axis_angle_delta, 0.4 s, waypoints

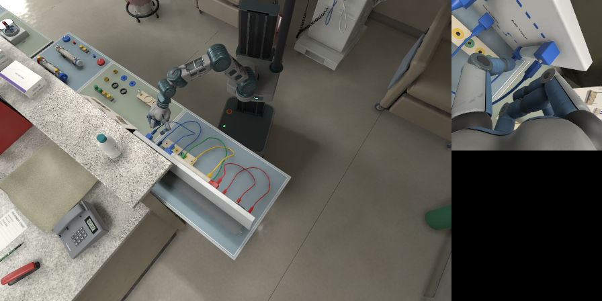R 598 -368 1011, 44 -27 -86, -30 -94 14, 45, tips 0 -39 158, -16 0 125, 0 26 157, 23 0 95. Base. Camera 1149 227 2247, -39 -14 -91, -29 96 -3

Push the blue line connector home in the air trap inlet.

position: -0.1 0.3 -0.2; rotation: 0.62 -0.14 -0.77 3.2; gripper: 4.6; thumb: 0.0 0.0 0.0; index: -0.4 0.0 -0.4; middle: 0.0 0.0 0.0; ring: 0.1 0.0 0.3
base: 0.0 0.0 0.0
